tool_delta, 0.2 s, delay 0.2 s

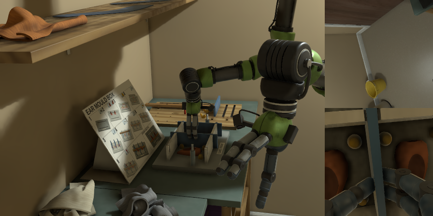R 93 620 1508, -5 98 -17, -26 -18 -95, 3, tips 0 -11 144, 12 8 146, -12 8 146. L 130 365 641, -52 69 -50, 49 72 48, 126, tips 0 75 145, 12 -74 147, -12 -74 147. Base. Camera 690, -2 31 95, 100 5 0

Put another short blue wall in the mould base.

R500500500500500500509t500496500i500505500m500505500 L500500500500500500500 B500500500
